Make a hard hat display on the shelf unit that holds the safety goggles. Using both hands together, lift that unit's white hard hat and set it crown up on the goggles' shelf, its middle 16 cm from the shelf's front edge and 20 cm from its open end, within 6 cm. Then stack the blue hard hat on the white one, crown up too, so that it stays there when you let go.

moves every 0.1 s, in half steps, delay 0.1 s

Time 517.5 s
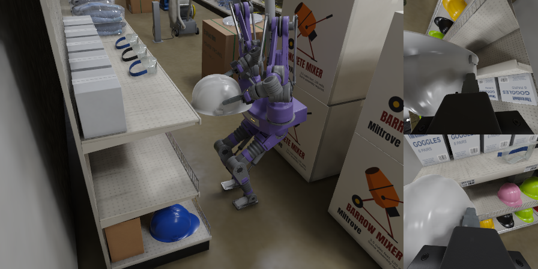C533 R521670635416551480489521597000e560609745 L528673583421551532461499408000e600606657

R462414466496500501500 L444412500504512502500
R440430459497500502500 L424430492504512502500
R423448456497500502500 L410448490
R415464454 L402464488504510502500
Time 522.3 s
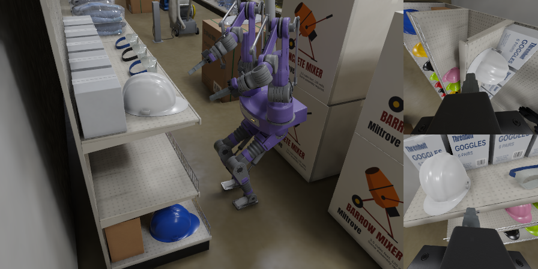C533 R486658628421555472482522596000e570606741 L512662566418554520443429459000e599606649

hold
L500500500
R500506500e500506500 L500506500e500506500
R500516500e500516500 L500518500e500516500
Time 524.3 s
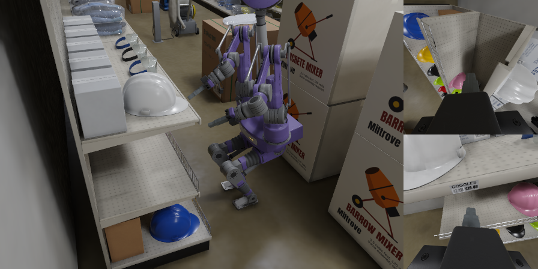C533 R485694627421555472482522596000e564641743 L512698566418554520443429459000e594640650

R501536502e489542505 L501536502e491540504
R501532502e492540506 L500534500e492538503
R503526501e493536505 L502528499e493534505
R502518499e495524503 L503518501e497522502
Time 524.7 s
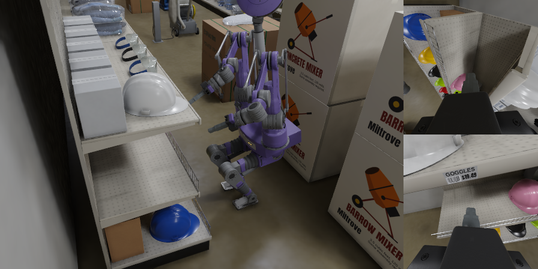C533 R486702627421555473482522596000e562650744 L512705566418554520443429459000e592649651

hold
R500504500
hold
hold
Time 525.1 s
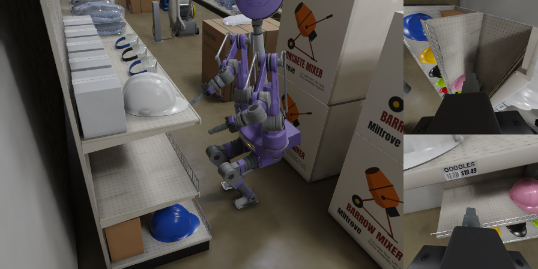C533 R486703627421555472482522596000e562653744 L512706566418554520443429459000e592652652

hold
R505530497501498497500 L500530493493504500500
R509560492502498496500 L500560483484508501500
R510582486504498495500 L500580476478512503500
R511598485503496493500 L501592473475514505500
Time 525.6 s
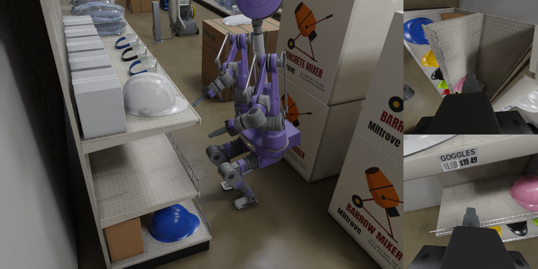C533 R487710627422557472481521596000e561653742 L512713564418555519442426465000e591652649

R513606484502496492500 L501600473472516505500
R513608484503496491500 L499602471469516504500
R513608484503496491500 L498604470469516504500
R513608484503496491500 L499604471470518502500
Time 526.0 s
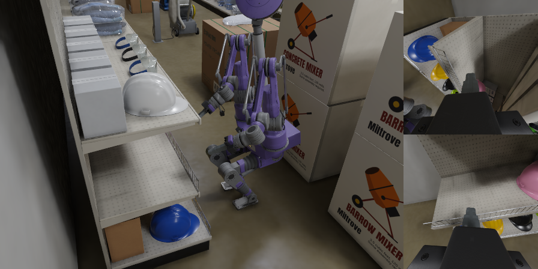C533 R489732623426561471480520596000e558652732 L512734558418555517443419488000e586653636

R511610485503496491500 L499604471470518502500
R509610484504496492500 L497606471470516502500
R507608483504496492500 L495606472468516503500
R506608484503496491500 L493606473468518503500
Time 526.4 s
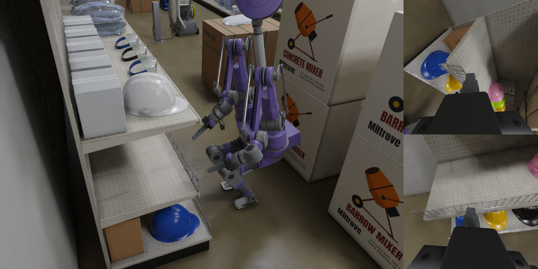C533 R492756620430565471478519596000e553654714 L512757552418556515446417515000e580659617

R501608484503496491500 L492604474468518500500
R499608484504496492500 L490604475467518501500
R496608483503496493500 L487606478467518501500
R491608484503496493500 L484606477467516501500
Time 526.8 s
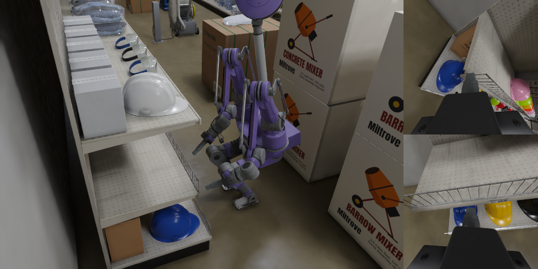C533 R492780616435570470476518595000e545662693 L510780546419557512452423542000e573670599

R487606485503494493500 L482604478467516501500
R481604484504494495500 L479604480467516498500
R474604484504494495500 L475604485467516498500
R467602484502494496500 L470602489467516498500
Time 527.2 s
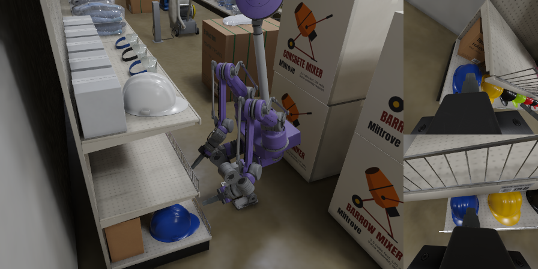C533 R489804612438572469473518595000e536678675 L506804542419559507459436565000e566687585

R459598487501494497500 L468600493469512497500
R453596489500494500500 L463598499472508495500
R447594493498492501500 L459594504475506495500
R441590495498492501500 L456592511475504495500
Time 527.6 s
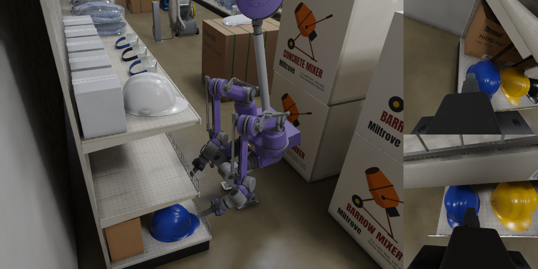C533 R480826609441573467469517593000e526697665 L498826540421561501466454582000e559706578

R437586500498492504500 L455588519477502494500
R435582504497492507500 L451582524479500495500
R437576507495492506500 L453576528481498494500
R442566508495492506500 L459566529484496494500
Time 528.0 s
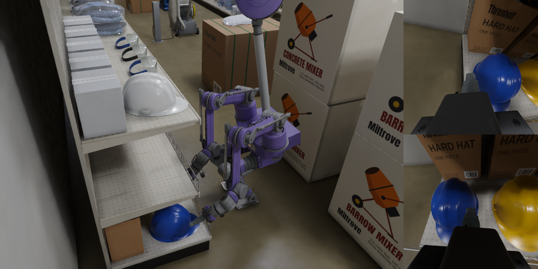C533 R467845609441571462463518591000e517717663 L488845544423563492466470589000e550722580

R455550509496494505500 L468548524488498496500
R470532506498496504500 L478532518492498496500
R485516503 L490516510
hold
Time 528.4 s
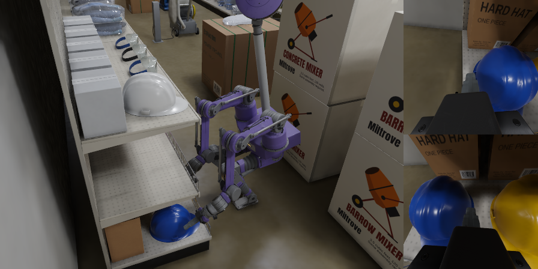C533 R457856610440567457458519589000e512731666 L481857549425564485464480591000e544732584

hold
L500500500
R501502497 L497504499
R498514494502500499500 L481516504
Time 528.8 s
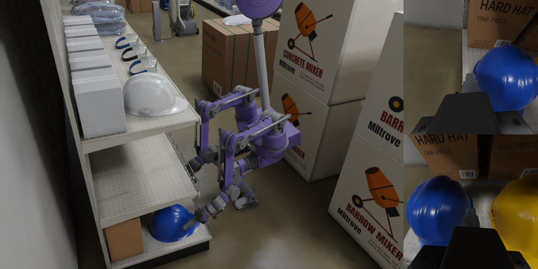C533 R456857611440567457458519589000e511731666 L481857549425565484464480591000e543732585

R495528489 L464528508
R493536483502500496500 L453536513498500501500
R495538479 L451536517
R500526478501498497500 L463526521
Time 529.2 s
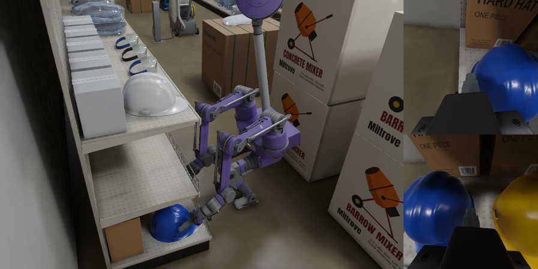C533 R455863608441569458458519589000e512736665 L472864551425564484464481591000e541738587

R504512478 L480512521
R506504477502500499500 L490504524
R506502477 L493502525
R505500482 L494502519
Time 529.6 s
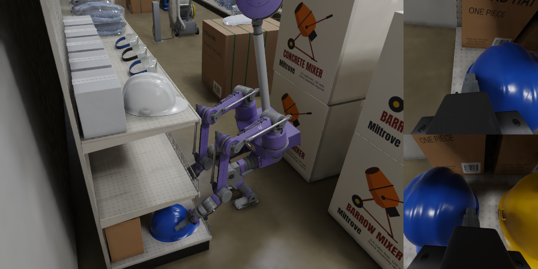C533 R456866603442570458458518589000e513740664 L468866555425564483463481591000e538742591

hold
L496500515
hold
R504496485 L496498515
R506486481 L496488512
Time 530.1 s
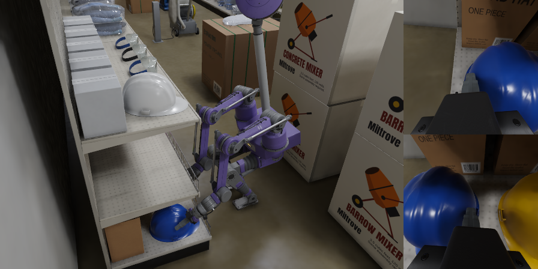C533 R456866603441570460459517589000e514740663 L468866556426564482462482591000e538742591

R509474474 L497476507506506501500
R513464459494500499500 L500466490
R518460441494502499500 L502462472503508501500
R525458420496504501500 L505460451503510501500
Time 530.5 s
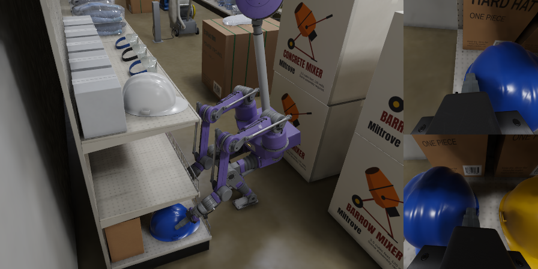C533 R456862600441570460459517590000e515736662 L469862553425564483463482591000e539737590

R533456404496504501500 L510458434506512501500
R541452398496504501500 L517454427506512501500
R547448399494504499500 L523450428504512502500
R556446405493504500500 L533448436504512502500
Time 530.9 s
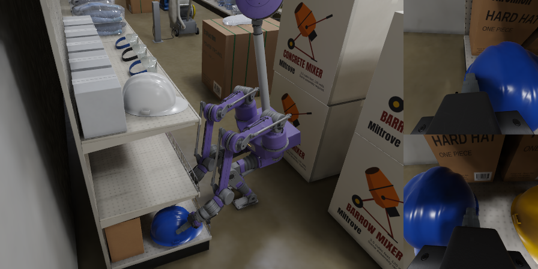C533 R462853584439571464464516592000e522731656 L472853537425565486468482593000e545731583

R567444414494504502500 L544448445
R580446425 L561450458504508502500
R589450438 L574452470
R596452453 L585454485504504499500
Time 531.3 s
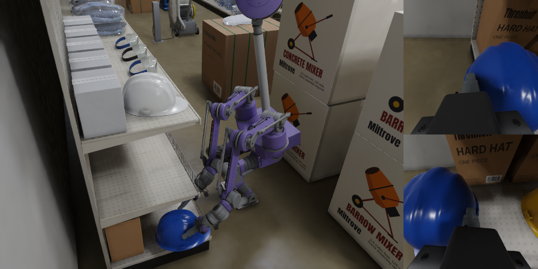C533 R474842569437570467469516594000e532725651 L483842521424564489472482594000e554723576

R600454465494494499500 L591456498504502499500
R597454474494490499500 L592456507504500502500
R594452481496490501500 L592454514504498502500
R590448486496490501500 L591450519506498501500
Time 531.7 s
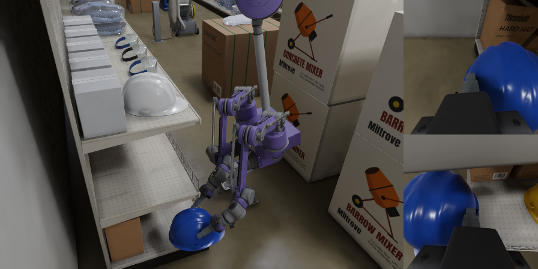C533 R494833565438570465467517593000e541716648 L503833517424564488470482594000e563713573

R588442490494488499500 L589444523506498501500
R583440493494488499500 L584440527506496501500
R581436497494488499500 L581438529506496501500
R578432500494488499500 L577434534504496502500
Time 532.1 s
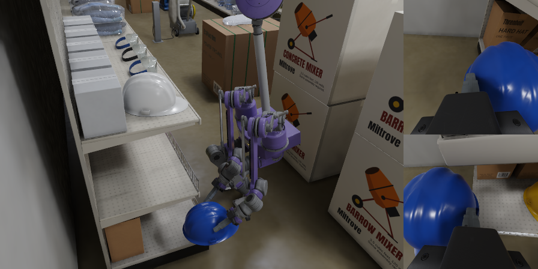C533 R511821565440570462462516591000e548704650 L523821518425564484464482592000e572701573

R573428503494488499500 L574430536504496502500
R567424505496488501500 L569424540506496501500
R562420508496488501500 L563420542504496499500
R556414510494488499500 L555416544503496501500
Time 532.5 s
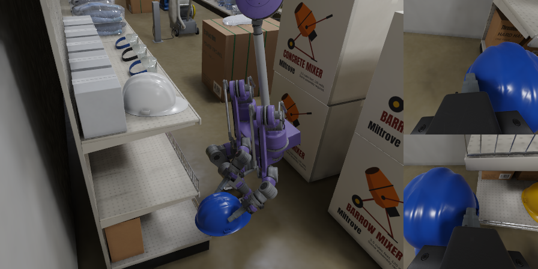C533 R526806569442570458456516588000e554690656 L540806522426564479459482589000e580687578

R548410513494488499500 L546410546504498502500
R541404513494490499500 L536404545505500504500
R532400514494492499500 L526402545504500502500
R521398512 L514398544
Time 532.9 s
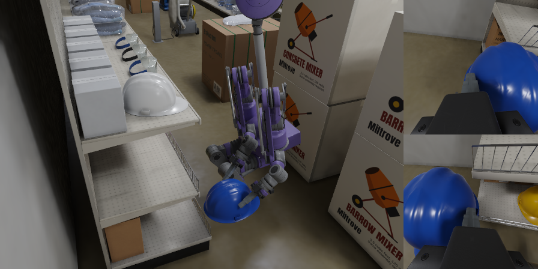C533 R535787574445570455451517586000e556674668 L552787529428564475454482587000e585670593

R511396512 L500396542
R504394509 L489394537
R497392507494498499500 L481394535505506504500
R493392505494500499500 L473394531505510504500
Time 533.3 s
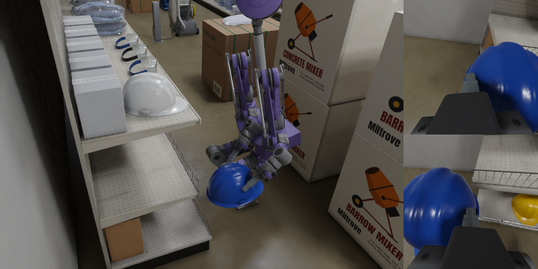C533 R537765580446570454450517585000e556662686 L554765534428565474453483586000e586657618

R491394501496504501500 L468396527502512503500
R492398498496506501500 L466400524502512503500
R493402497494506499500 L467404523505514504500
R494414495493506500500 L469416522505514504500
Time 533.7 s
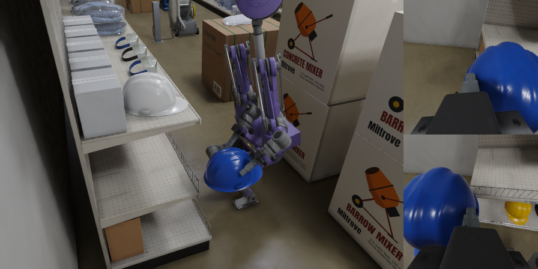C533 R534743583443571458454516588000e555656701 L549743537427565477457483589000e586653639

R494432492493504500500 L474432518504514502500
R499460488 L483460517
hold
R505496487
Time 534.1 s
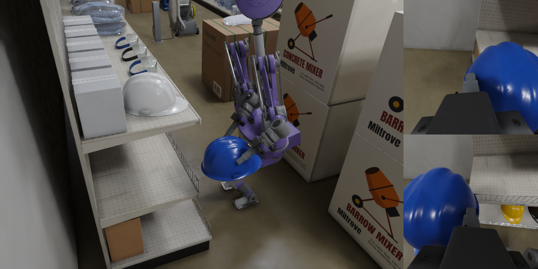C533 R532729585441571460459517590000e555654707 L545729538426565482462483591000e587653646

hold
hold
R505494487 L494496516
R507488485e502492496 L494490516e501492502
R507480485e503484498 L496480515e503482501
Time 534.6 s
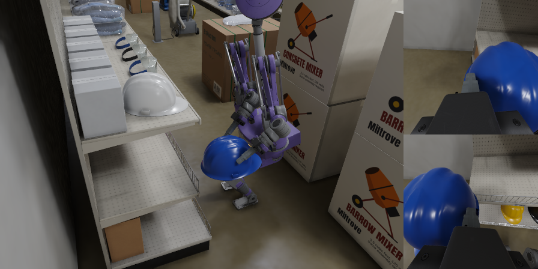C533 R532728585441570460459517590000e555654707 L545728538426565482462483591000e587653646

R507472485e505476497 L496472515e506474501
R505464487e507468500 L496464515e508468502
R505454487e510462500 L497456517e509462503
R505448487e510458500 L497448517e511458505
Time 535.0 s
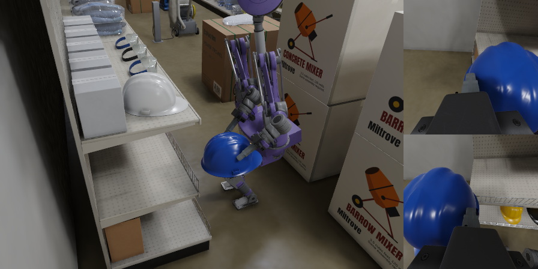C533 R532722584441570460459517590000e556649708 L545722538426565482462483591000e588647646

R505444487e511456502 L494446516e512456506
R505450487e512456499 L494452516505504504500e513454501
R505458487e512456496 L494460516e512454496
R505460487e511456495 L494460516504506502500e512454496
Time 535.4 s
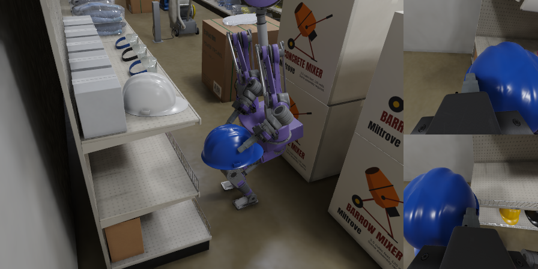C533 R532711585441570460459517590000e558640709 L545711538426564481462482591000e590638647

R505458487e511456495 L494458516e510454498
R504458485e509456496 L494458516e510454498
R504460485e510456493 L493462515e509454496
R504458485e508456494 L493460515e509454496
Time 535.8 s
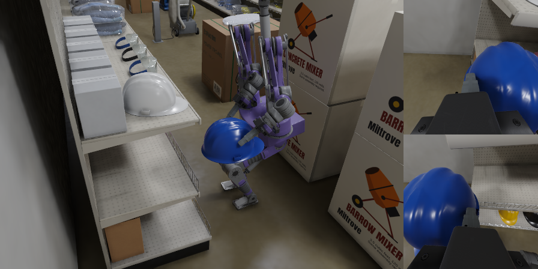C533 R532702585441570460459517590000e560630709 L545702538426564481462483591000e593628647

R504460485e508458494 L494460516e508456497
R505462487e505460494 L494462516e508458497
R505462487e505460494 L494464516e505460497
R504458485496498501500e504460495 L495460513e504460499
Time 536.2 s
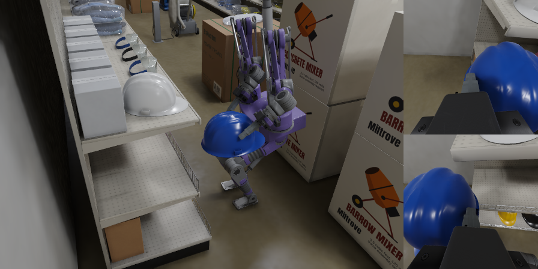C533 R532694585441570460459517590000e562620709 L545693538426564481462483591000e595618646

R504460485e504460495 L494460516e503460498
R504462485494496499500e503460498 L494462516e503460498
R504458488e502460499 L494460516e502460499
R505458487e502460499 L494460516e502460499
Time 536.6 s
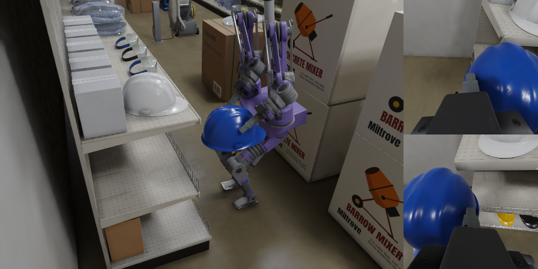C533 R532685584440570460459516590000e562612708 L544685538426564481462483591000e595609646

R504458485e501460497 L494460516e500460500
R504458485e501460497 L493458515e500460500
R504456485e499460498 L494458516e500460500
R505458487e499460498 L494458516e498460501
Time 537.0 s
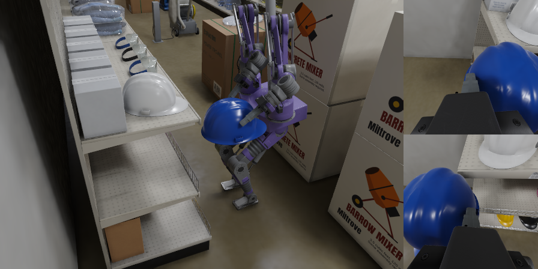C533 R531676584441570460459516590000e563603708 L544676537426564481462483591000e596601646

R505458487e499460498 L494460516e497460499
R503460486e498458497 L494460516e497460499
R504458485e498458497 L496460515e496458498
R504458485e497456495 L496460515e496456498
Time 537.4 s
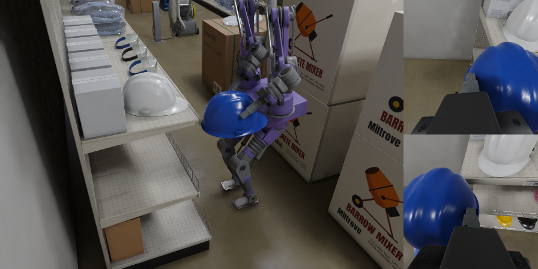C533 R531667584441570460459516590000e562594708 L544667538426564481462483591000e595592646

R505456487e497454495 L494458516e496454498
R505458487e497452495 L493458515e495454496
R505462487e495452493 L494462516e494454495
R505468487e495454489 L496468515e493454493
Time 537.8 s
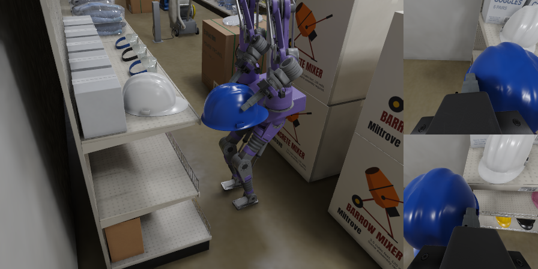C533 R531657584441570460459516590000e561584708 L544658537426564481462483591000e594582645

R507476485e495458489 L496476515e492456489
R508484487e496472491 L497486517e494472492
Re499488496 L500496517e496488498
R512498489
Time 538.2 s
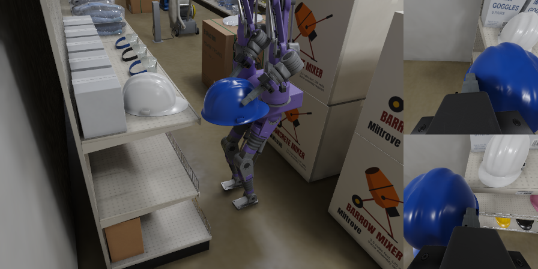C533 R531652584441570460459516590000e560575706 L544652537426564481462482591000e593573644

R512496489
hold
hold
R501498484
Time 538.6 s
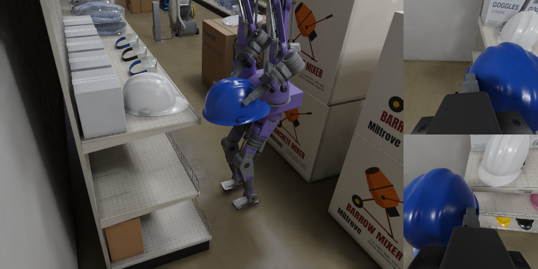C533 R532652585441570460459516590000e560575706 L545652538426564481462482591000e593573644

hold
R505496487 L494496516
R490482490494498499500 L478482520504506502500
R471464493494500499500 L455466526506508501500
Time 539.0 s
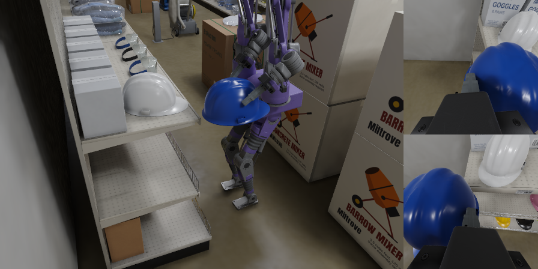C533 R532652585441570460459516590000e560575706 L545652538426564481462482591000e593573644

R456448499494502499500 L434450531506512501500
R445436502494504499500 L422438532504514502500
R439432503494504499500 L416432534504514502500
R435430504494506499500 L412430534505514504500
